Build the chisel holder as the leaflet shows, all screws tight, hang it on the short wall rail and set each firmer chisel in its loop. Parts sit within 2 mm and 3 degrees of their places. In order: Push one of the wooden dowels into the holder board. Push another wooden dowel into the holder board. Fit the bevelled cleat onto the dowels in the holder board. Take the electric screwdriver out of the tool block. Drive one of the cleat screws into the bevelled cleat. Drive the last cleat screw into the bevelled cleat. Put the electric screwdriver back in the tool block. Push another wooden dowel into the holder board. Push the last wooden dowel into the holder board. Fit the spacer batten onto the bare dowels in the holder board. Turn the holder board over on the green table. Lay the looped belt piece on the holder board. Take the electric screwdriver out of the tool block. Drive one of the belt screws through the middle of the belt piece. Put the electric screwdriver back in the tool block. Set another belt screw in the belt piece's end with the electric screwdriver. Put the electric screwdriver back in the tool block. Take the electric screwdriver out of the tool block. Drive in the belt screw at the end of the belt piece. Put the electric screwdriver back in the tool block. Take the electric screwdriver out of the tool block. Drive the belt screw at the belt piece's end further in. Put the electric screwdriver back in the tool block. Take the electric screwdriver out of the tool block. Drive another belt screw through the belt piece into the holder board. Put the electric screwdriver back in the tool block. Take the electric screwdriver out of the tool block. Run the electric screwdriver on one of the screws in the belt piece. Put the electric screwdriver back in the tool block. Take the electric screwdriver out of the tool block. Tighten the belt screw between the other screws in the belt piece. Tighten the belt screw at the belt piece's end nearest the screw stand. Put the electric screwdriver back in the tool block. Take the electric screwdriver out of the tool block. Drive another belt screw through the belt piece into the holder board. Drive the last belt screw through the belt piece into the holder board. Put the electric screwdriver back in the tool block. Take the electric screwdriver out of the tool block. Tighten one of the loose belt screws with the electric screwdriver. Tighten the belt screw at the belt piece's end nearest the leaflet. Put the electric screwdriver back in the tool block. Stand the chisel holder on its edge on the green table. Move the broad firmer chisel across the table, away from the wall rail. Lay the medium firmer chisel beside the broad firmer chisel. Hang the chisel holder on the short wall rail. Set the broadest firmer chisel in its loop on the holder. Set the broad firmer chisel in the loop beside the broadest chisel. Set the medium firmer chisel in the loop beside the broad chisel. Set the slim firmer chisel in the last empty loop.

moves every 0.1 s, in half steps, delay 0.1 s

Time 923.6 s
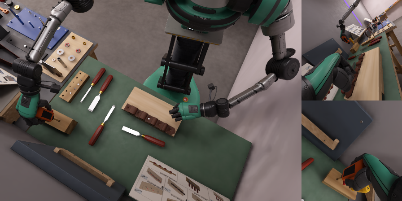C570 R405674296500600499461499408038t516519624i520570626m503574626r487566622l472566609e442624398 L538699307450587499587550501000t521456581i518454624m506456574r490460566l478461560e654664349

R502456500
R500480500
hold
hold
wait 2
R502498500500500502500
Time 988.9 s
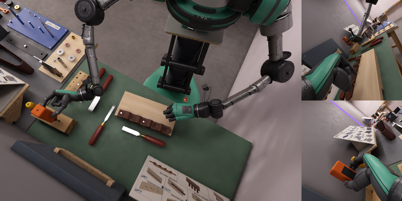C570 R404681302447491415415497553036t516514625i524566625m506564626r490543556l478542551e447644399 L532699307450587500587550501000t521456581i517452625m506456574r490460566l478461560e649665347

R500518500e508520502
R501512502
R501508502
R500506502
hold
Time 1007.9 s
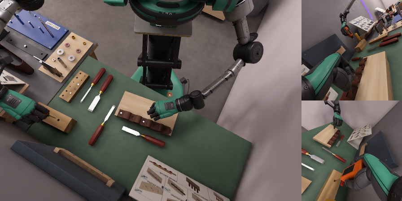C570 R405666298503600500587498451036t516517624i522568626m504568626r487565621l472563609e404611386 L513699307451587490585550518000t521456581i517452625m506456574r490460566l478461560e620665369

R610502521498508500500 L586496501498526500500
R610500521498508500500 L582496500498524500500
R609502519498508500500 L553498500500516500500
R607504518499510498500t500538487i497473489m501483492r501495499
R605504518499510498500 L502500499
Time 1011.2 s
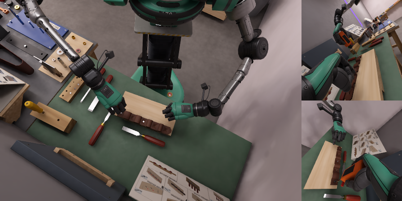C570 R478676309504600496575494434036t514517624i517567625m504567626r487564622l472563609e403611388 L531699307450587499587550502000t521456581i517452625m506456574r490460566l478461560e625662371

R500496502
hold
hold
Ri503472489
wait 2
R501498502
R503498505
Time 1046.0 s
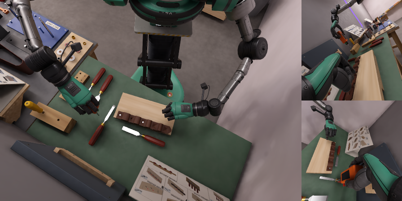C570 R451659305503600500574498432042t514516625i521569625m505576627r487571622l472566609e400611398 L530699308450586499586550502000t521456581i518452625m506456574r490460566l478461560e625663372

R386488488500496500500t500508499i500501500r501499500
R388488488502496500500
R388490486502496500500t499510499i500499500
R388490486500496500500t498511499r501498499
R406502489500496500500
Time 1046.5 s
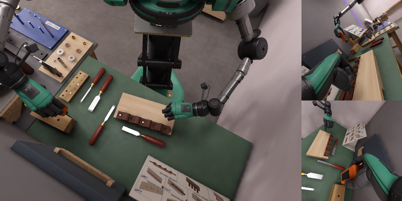C570 R421657302504600501576497435042t514515625i521570625m504576627r487571622l472566609e400612398 L530699308450586499586550502000t521456581i518452625m506456574r490460566l478461560e625663372

R430516492t499510499
R460518497t499509499r501499500
hold
R500498500t500508499i500501500
R502496500
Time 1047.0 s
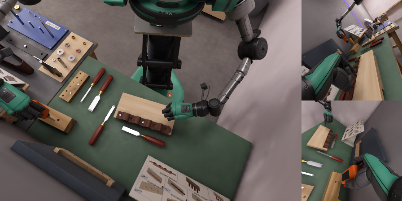C570 R405660300505600502577497437042t514516625i521569625m504576627r487571622l472566609e401612393 L530699308450586499586550502000t521456581i518452625m506456574r490460566l478461560e625663372

Rr500499500
Rt499509499i500499500
Rt498510499i500498500
Rr501498499
Ri500499500m500492498
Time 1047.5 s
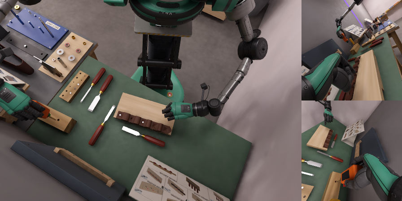C570 R405659300505600502577497436042t515516625i521569625m504576627r487571622l472566609e401612393 L530699308450586499586550502000t521456581i518452625m506456574r490460566l478461560e625663372

R500500502502498499500t499509499
R498506501505498497500t500508499i500501500r501499500
R498510501m500493498r501500500
R500510502t500507499
R500512502t499508499
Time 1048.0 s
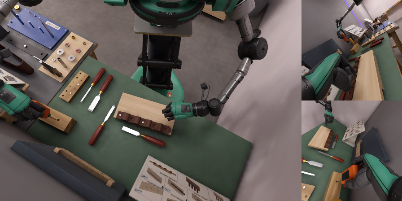C570 R405661301506600504578498437042t515516625i521570625m504576627r487571622l472566609e402612392 L530699308450586499586550502000t521456581i518452625m506456574r490460566l478461560e625663372

R502514500i500499500m500492498e500496498
R502516500t498510499i500498500r500499500
R500520502t498511499
R498520501
R496518501r501499500
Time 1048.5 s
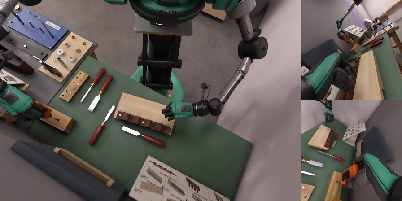C570 R405664301506600503578497437042t514516625i521569625m505576627r487571622l472566609e402612392 L530699308449586499586551501000t521456581i518452625m506456574r490460566l478461560e625662372

Rt499510499
R496516501
hold
hold
R498498501
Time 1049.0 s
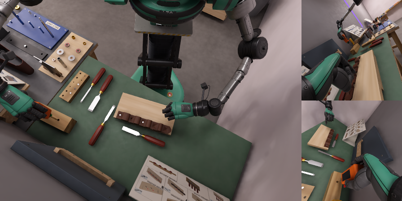C570 R405664300506600503578497437041t514516625i521569625m505575626r487571622l472566609e402612392 L530699308449586499586551501000t521456581i518452625m506456574r490460566l478461560e625663372

R496482501
R498482501
R500486502t499509499i500501500
hold
R502494500t500508499
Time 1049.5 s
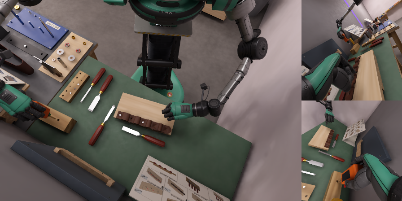C570 R404662301506600504578498437042t514516625i521569625m505576627r487571622l472566609e402612392 L530699308450586500586550502000t521456581i518452625m506456574r490460566l478461560e625663372

hold
hold
Ri500499500
Rt499509499
R502496500500500498500
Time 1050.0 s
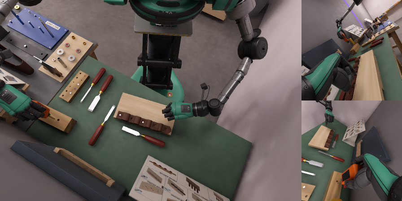C570 R404662301506600504578498437042t515515625i521569625m505576627r487571622l472566609e402611392 L530699308450586499586550502000t521456581i518452625m506456574r490460566l478461560e625663372

R502500499499500496500
R501502496498500491500
Rt499508499
hold
hold
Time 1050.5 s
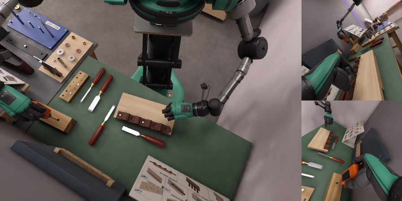C570 R405662300510599503578494437042t515515625i521569626m505576627r487571622l472566609e402612391 L530699308450586499586550502000t521456581i518452625m506456574r490460566l478461560e625663372

Rm499493499
Ri500501500
R500498500t500507499
hold
hold
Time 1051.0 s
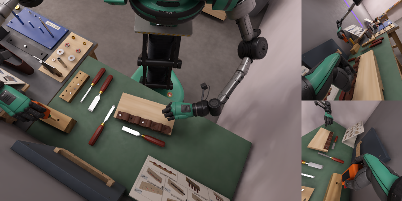C570 R405662300510599503577494437042t515515625i521570626m504576627r487571622l472566609e402612391 L530699308450586499586550502000t521456581i518452625m506456574r490460566l478461560e625663372

R507496504t499508499m500493498
R515496506t498511499i500498500
R511496505
hold
Rt498510499
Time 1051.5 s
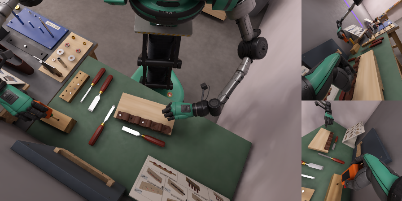C570 R406662301510599503578494437042t515516625i521569626m504576627r487571622l472566609e402612392 L530699308450586499586550502000t521456581i518452625m506456574r490460566l478461560e625663372

Rt499509499i500500499
Rt499508499
Ri500501500
hold
Rt499509499
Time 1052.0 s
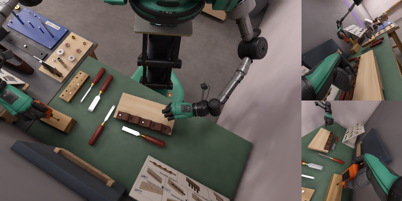C570 R406662301510599503577494437042t515515625i521569625m504575627r487571622l472566609e402612392 L530699308450586499586550502000t521456581i518452625m506456574r490460566l478461560e625663372

R502498500i500499500
R502506500
R500514502t499508499
R500518502t500508499
R500516502i500501500
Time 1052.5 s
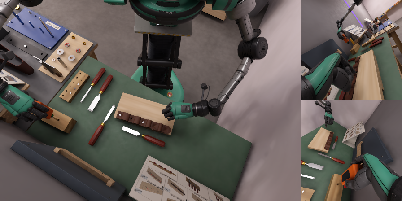C570 R407664301510599503578494437042t514515625i521569625m504575627r487571622l472566609e402612392 L530699308450586499586550502000t521456581i518452625m506456574r490460566l478461560e625663372

R500508502t500507499
hold
Rt499508499
Rt498511499i499498500
R500498500t497514498i499497499m500492497r501498499
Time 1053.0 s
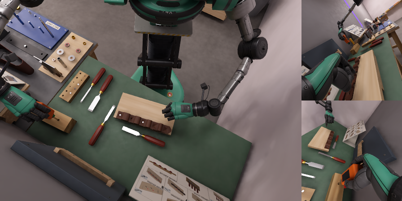C570 R406667301510599503577494437043t515515625i521570625m504575627r487571622l472566609e402613392 L530699308450586499586550502000t521456581i518452625m506456574r490460566l478461560e625663372

hold
Rt498512499m500492498r501498500
Rt498512498i500499500r501499500
R502500500t498513498r501498500
R500516500t498512498
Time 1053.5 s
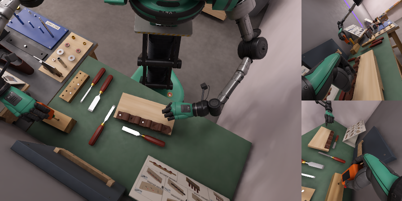C570 R406667301510599503577494437041t514516625i521569625m504576627r487572622l472566609e402613392 L530699308450586499586550502000t521456581i518452625m506456574r490460566l478461560e625663372

R498536500t499511499
R498546500t499510499i500499500
R498546500i501500500
R498532500t500509499m500492498
R498516500i500501500
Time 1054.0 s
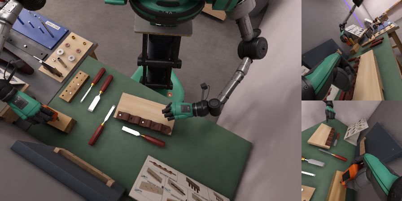C570 R406677301510599503578494437042t513515625i521569625m504576627r487572622l472566609e402615390 L530699308450586499586550502000t521456581i518452625m506456574r490460566l478461560e625663372

R498506500t500508499i499500500m500493498
R500506502
R500504502t499509499
Rt499510499i500499500
Rt499511499m500492498
hold
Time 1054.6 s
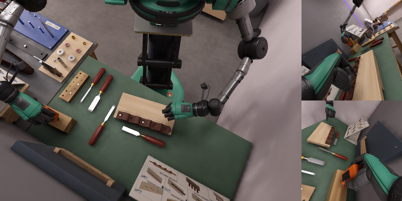C570 R405679301510599503577494437042t514515625i521569625m505576627r487571622l472566609e402616389 L530699308450586499586550502000t521456581i518452625m506456574r490460566l478461560e625663372

R500500500t499508499m500494499
Rt500503500m500498500r500499500
Rt500499500i500501500m500501500r500501500l500501500
Rt500499500i500502500m500501500r500502500l500502500
Rt500498500i500503500m500502500r500503500l500503500
Rt500497500i500503500m500502500r500503500l500503500
Rt500495499i500507500m500505499r500507500l500507500
Rt500492499i500513500m499509498r500512499l500517500
Rt500491499i500515500m499511498r500514499l500517500
Rt500495500m499507499l501515499
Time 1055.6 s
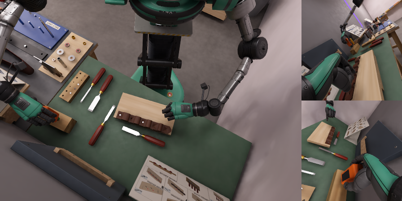C570 R405680301510599503577494437061t515507624i521581625m505585626r487583622l472581609e402616389 L530699308450586499586551502000t521456581i518452625m506456574r490460566l478461560e625663372

Ri500505500
hold
hold
hold
R500506500500486502500
R499512498497472505500
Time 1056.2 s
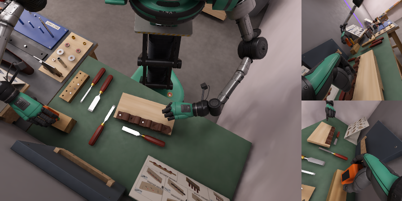C570 R405680301510599503578494438071t515504624i521589625m504589625r487590621l473592608e402616389 L530699308450586499586550502000t521456581i518452625m506456574r490460566l478461560e625663372

R499514496496466507500
R499514496496466509500
R499514498496466509500
R498514500496466509500
R498514500496464507500
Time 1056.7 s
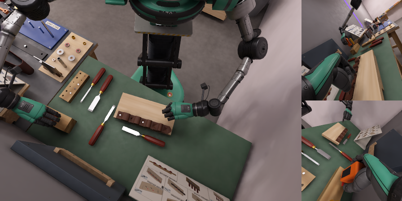C570 R404683300502600501593498464071t515504624i521589625m504589625r487590621l473592608e406618381 L530699308450586499586550502000t521456581i518452625m506456574r490460566l478461560e625663372

R499512498496466507500
R499514498497480505500
R498516500
R500510502
R500502502500500500500t501501500
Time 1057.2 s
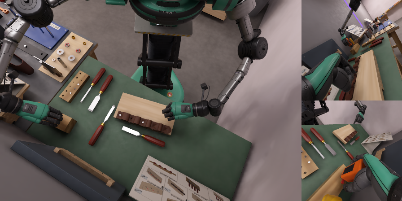C570 R404687299498600499598502482071t515504624i521589625m504589625r487590621l473592608e409620375 L530699308450586499586550502000t521456581i518452625m506456574r490460566l478461560e625663372

hold
hold
hold
Ri500495500m500494500r501494500l500495501
R498500500i500489500m500489500r501488500l500489501
Ri500488500m500488500r500488500l500487500
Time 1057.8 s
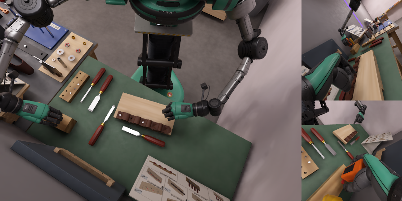C570 R404687300498600499598502483067t515504624i521586625m504586625r488586621l473588609e409620375 L530699308449586499586551502000t521456581i518452625m506456574r490460566l478461560e625663372

Ri500488500m500488500r500489500l500489500
R500500500t500511500i500499500m500501500r500498500l500499500
Rt500512500i500501500m500504500
Rt500516499i500496499m500499499r500502500l500502500
Rt500512499i500493499m500494499r500495500l500494500
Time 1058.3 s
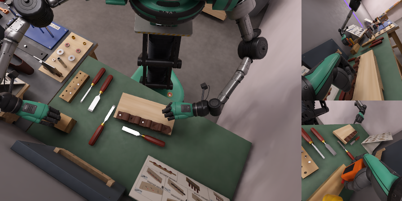C570 R404687300498600499598502483049t515514625i521576625m504579625r488577621l473579609e409620375 L530699308449586499586551502000t521456581i518452625m506456574r490460566l478461560e625663372

Rt500511498i500492499m500492499r500492500l500492500
Rt500509499i500489499m500493500r500492500l500492500
Rt501510498i500489498r500494500l500495500
Rt501513498i500488498m500493499r500498500l500497500
Rt501515497i500488497r500498499l500498500
Rt501516497i499487497m500493498
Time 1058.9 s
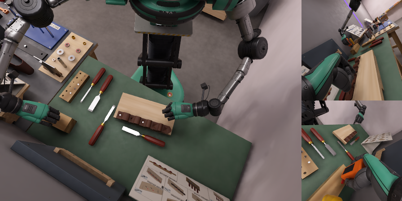C570 R404687299498600499598501483037t516521624i521573625m504573625r487570622l473568609e409620375 L530699308449586499586551502000t521456581i518452625m506456574r490460566l478461560e625663372

hold
Ri500488498
Rt500513497i500489498r500499500
Rt500511498i500490498m501494499
Rt500509499i500491499
Rt500508499m500495499
Rt500507499i500492499
Rt500506499i499493498
Rt499504500m500496499r501500500
Rt499503500i500494499
R498494500t500506499i500492499
R498462500t500507499m501495499
